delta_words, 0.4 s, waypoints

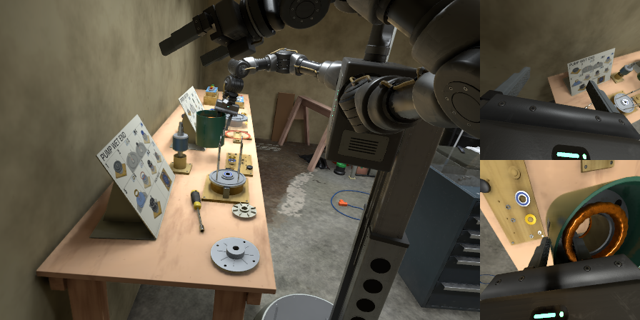R -47 415 1379, -19 98 -1, -98 -19 -7, 42. L -85 39 548, -81 50 31, 44 17 88, 110. Base. Camera 575, 4 39 92, 99 -10 0

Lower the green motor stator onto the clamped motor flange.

R right 2 up 17 near 6 tipleft 3 close 11 L up 2 tipaway 0 B500500500
